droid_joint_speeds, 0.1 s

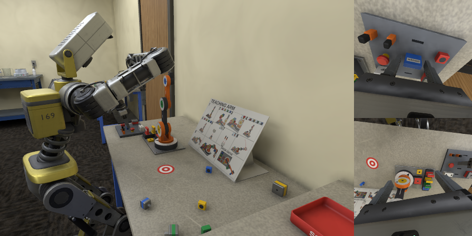R joints 120 20 -95 105 -62 88 -97, 353 -22 1014, 0 0 -100, 0 100 0, 110. L joints 59 65 -72 111 -111 73 -153, 442 282 784, 23 -8 -97, 31 95 0, 60. Torso joints 330. Base. Camera -201 -947 1242, 64 71 -29, 74 -67 -1

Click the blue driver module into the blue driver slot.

[0.00, 0.00, 0.00, 0.00, 0.00, 0.00, 0.00, 0.00, 0.00, 0.00, 0.00, 0.00, 0.00, 0.00, 0.00, 0.82, 0.000, 0.000, 0.000, 0.00]
